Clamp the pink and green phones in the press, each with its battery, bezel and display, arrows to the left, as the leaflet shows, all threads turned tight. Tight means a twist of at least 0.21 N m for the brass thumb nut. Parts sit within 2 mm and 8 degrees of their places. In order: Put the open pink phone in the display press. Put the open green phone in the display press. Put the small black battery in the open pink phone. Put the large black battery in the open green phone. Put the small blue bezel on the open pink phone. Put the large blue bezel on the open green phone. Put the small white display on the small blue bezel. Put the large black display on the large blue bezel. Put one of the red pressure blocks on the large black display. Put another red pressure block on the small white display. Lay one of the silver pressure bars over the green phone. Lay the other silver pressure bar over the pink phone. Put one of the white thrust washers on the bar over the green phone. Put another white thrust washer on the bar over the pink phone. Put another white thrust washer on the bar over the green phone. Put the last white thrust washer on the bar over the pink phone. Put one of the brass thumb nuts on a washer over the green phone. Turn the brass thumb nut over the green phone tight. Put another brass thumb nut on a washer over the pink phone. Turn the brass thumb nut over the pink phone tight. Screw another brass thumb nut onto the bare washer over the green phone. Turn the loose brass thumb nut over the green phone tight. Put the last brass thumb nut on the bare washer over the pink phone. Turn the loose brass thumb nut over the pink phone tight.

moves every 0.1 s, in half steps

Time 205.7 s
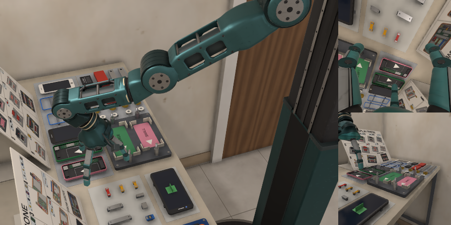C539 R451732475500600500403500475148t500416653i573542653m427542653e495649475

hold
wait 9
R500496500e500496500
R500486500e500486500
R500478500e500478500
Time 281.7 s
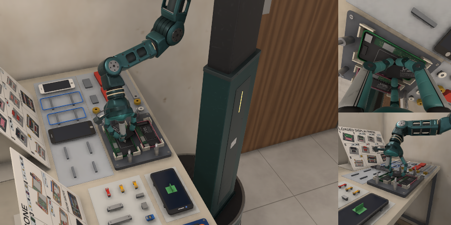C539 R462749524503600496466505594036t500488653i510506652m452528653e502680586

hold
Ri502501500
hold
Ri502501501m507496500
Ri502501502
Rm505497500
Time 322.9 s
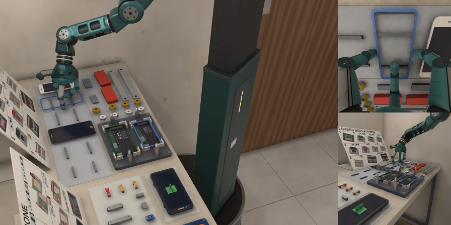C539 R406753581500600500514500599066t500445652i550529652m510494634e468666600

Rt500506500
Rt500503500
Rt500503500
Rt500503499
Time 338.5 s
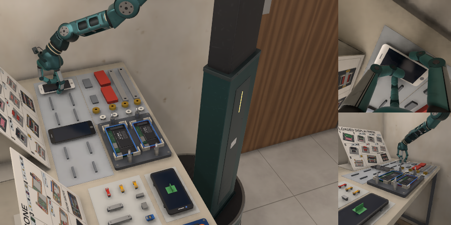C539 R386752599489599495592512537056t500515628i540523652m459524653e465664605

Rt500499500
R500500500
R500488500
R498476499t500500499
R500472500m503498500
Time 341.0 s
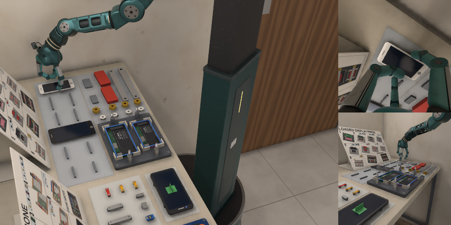C539 R386747599488599496592512537062t500515626i544526652m455526653e470667605

hold
R500508500t500500501
R501516498
R500522497500498500500t500500502
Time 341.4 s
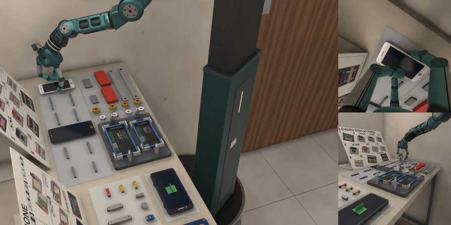C539 R386749599488599496592512537062t500515626i544526652m455526653e469666605

R498524499
R497518500t500500502
R500510500t500500501
R500504500t500499500
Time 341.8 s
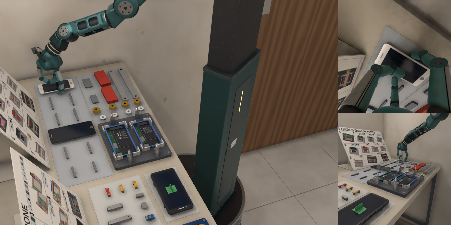C539 R385752599489599495592512538062t500515629i544526652m455526652e465663605

Rt500498500
hold
Rt500500499
Ri494497500m501499500
Rt500501498m507496500
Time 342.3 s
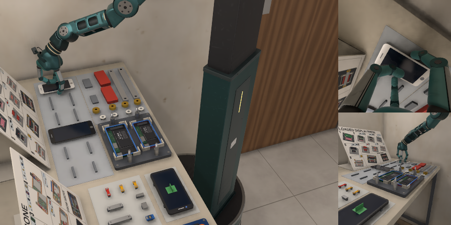C539 R385752599489599495592512538060t500514627i542524652m455526652e464663605

hold
Ri496498500
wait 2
Rm503499500
Rt500500501
hold
Rt500500502m502499500
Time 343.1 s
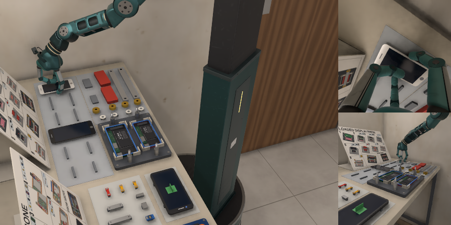C539 R385752599489599495592512538055t500515627i540523652m459524652e464663605

hold
hold
Rt500500499
R500500500t500499500
Rt500499500
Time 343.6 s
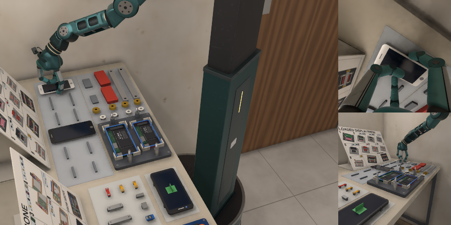C539 R385752599489599495592512538055t500514628i540523652m459524652e465663605

Rt500500499
hold
Rm503498500
Rt500501499i494497500m506496500
hold
Rm507496499
Ri494497499m507496499
hold
Rt500500501m507496499
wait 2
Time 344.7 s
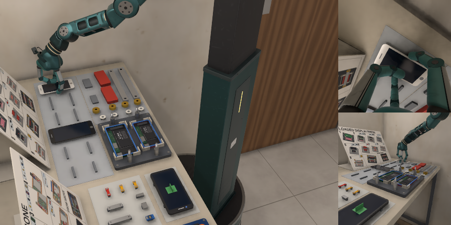C539 R385752599489599496592512538055t500515627i539522653m460523653e465663605

hold
hold
R500486500
R500474500
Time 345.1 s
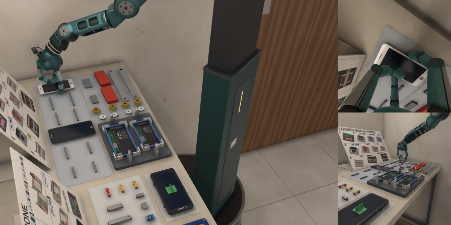C539 R385751599489599496592512538055t500516627i539522653m460523653e466664605

R500472500
R501478498
R500486500
hold
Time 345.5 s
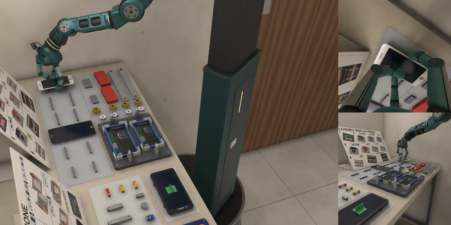C539 R385746599488599496592512538055t500516627i539522653m460523653e469667605

hold
R500500500
hold
hold
hold
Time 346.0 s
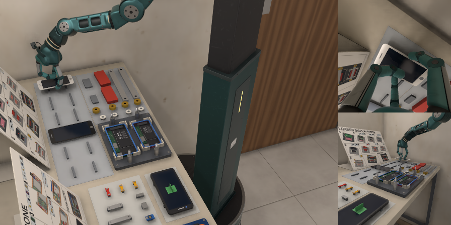C539 R385746599489599496592512538055t500516627i539522653m460523653e470667605

R503484500
R506468495500496500500
R528448479498486499500
R556438459498476499500
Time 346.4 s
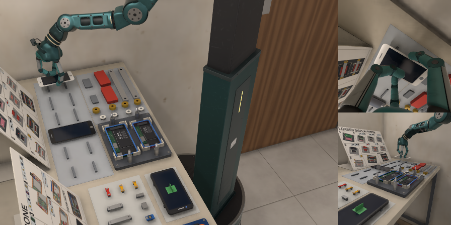C539 R388740597489599495590512542054t500515627i539522653m460523653e475670604

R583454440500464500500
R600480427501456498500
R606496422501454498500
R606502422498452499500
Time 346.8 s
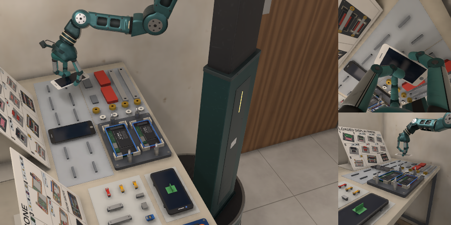C539 R407733583490599493574512566055t500516627i539522653m460523653e492678601

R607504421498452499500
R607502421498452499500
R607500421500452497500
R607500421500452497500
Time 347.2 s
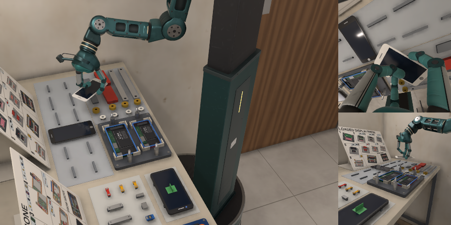C539 R430734566494599490547512587053t500516627i538522653m461523652e507682600

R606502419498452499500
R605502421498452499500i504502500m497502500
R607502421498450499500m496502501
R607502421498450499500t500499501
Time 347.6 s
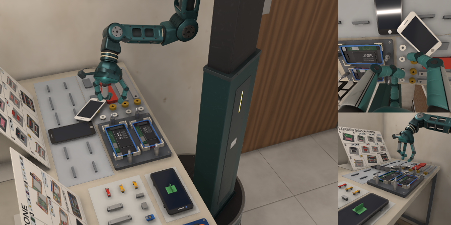C539 R453734549497599489514511598050t500516627i537521652m463521652e517683601

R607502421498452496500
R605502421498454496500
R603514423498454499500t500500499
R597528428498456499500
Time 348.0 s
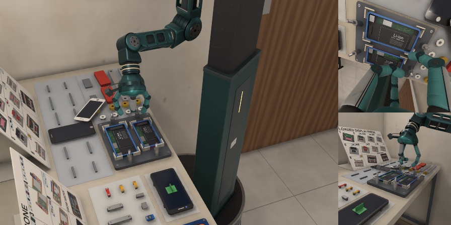C539 R475735533502599489479511597052t500515628i538522652m462522653e519683602

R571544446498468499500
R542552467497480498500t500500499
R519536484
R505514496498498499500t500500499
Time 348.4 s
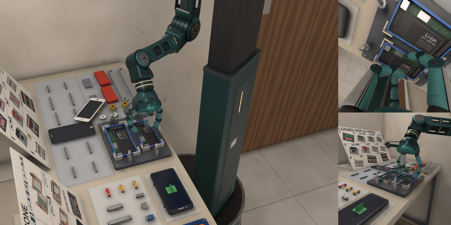C539 R486743525504599489464512592052t500515626i538522652m462522653e517683600

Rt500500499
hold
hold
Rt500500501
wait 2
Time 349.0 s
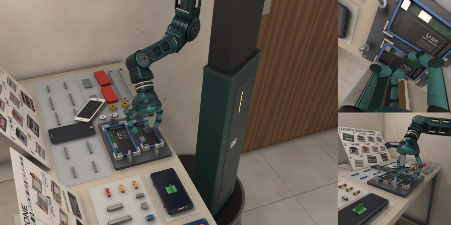C539 R486744525504599489464512592052t500515626i538522652m462522653e518683600

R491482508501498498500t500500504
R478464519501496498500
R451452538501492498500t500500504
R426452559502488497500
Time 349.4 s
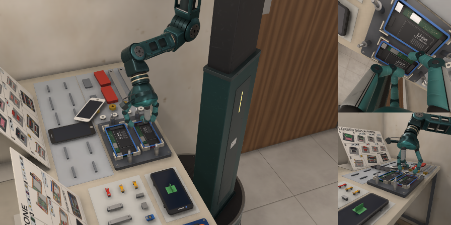C539 R481737529505599489461512591052t500515630i538522652m462522653e517683599

R409470571505486496500t500500498
R399490577505484496500t500500498
R398500579505484496500t500500498
R400500580505484496500t500500499
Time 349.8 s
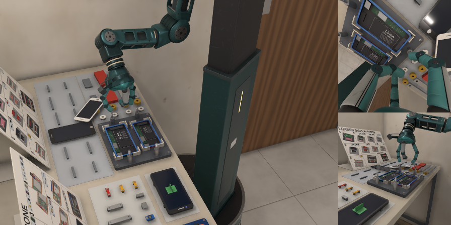C539 R461734545509599492451512587052t500515629i538522652m462522653e506682595

R400508580505484496500t500500499
R401518578504484495500
R409536571504484495500
R420552563505486496500
